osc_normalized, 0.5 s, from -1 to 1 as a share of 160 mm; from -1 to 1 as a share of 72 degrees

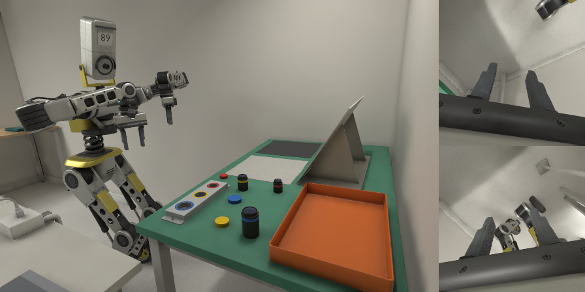R 359 -230 149, 0 0 -100, -57 -82 0, 54. L 360 69 191, 1 0 -100, -57 82 0, 45. Base. Camera 967 -1021 366, -30 92 -25, 95 29 -7

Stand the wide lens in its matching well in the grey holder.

[0.000, 0.007, 0.004, 0.000, 0.000, 0.000, 0.02, -0.003, 0.006, -0.002, 0.000, 0.000, 0.000, 0.19, 0.431, 0.036, 0.144]
